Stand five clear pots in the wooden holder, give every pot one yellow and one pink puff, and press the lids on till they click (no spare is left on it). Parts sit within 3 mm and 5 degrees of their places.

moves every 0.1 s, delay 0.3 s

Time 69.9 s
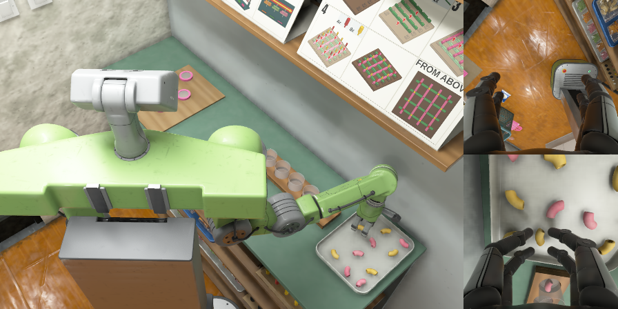C551 R604825436500600500440499420022t519481646i518519647m482519647r482481646e532766411 L360816462500600500600500497126t518574647i518426647m482426647r482574647e401777402

R499500499t500504500i500495500m500494500r500504500
Rt500504500i500495500m500495500r500504500
Rt500504500i500495500m500494500r500504500
Rt500505500i500495500m500494500r500505500
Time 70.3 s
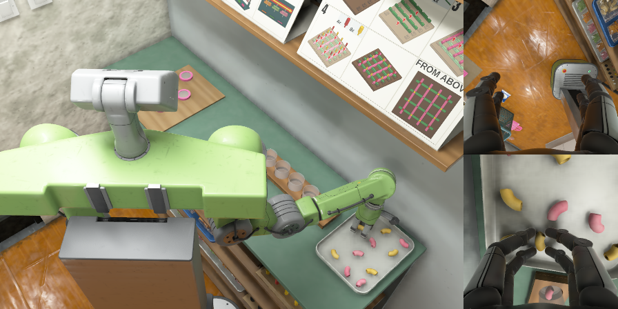C551 R604827436500600500440500420012t519486646i518514647m482513647r482485646e532767411 L360816462500600500600500497126t518574647i518426647m482426647r482574647e401777402

R500500499t500502499i500496498m500495498r500504499
Rt500505497i500491495m500490495r500509496
Rt500508496i500486493m500486493r500513494
Ri500487494r500513494
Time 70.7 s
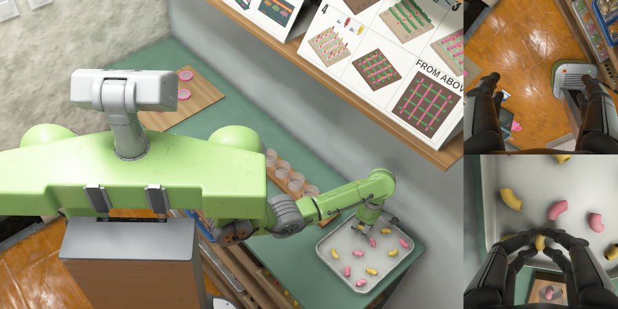C551 R604827436500600500440500420007t519489647i518511647m482510648r482488647e532767411 L360816462500600500600500497126t518574647i518426647m482426647r482574647e401777402

Ri500489495m500488494
hold
R498492500
R496480501
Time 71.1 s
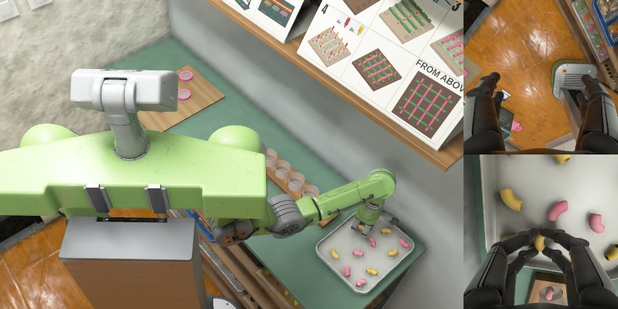C551 R605827436500600500440500420004t519490646i518510646m482509646r482489646e532767411 L360816462500600500600500497126t518574647i518426647m482426647r482574647e401777402

R490468504500502500500
R480462509500505500500
R467466516500508500500
R454475522500510500500
